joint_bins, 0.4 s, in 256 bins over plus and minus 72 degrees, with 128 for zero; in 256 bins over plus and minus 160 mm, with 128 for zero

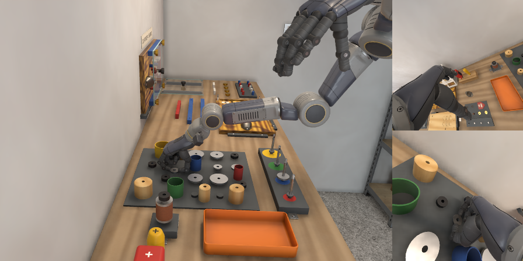R joints 14 37 2 42 -8 -42 11, 644 -358 -4, 1 0 -100, 92 -39 0, 13, tips 18 27 107, 17 65 108, 6 44 68, -9 40 60, -21 39 54. L joints -59 93 52 97 -75 -97 -33, 506 106 461, 0 0 -100, -100 0 0, 96, tips 15 12 123, 21 -106 124, 4 -106 125, -13 -107 122, -28 -104 102. Torso joints 737. Base. Camera 821 569 574, -24 -88 -41, -97 24 4

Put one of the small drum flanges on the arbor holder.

128 127 128 132 129 124 127 0 128 128 128 128 128 128 128 128 127 128 128 127 128 129 126 128 128 128 128 128 128 128 255 128 128 128 128 128 128 128 128 128 128 128 128 128 128 128 128 128 128 128
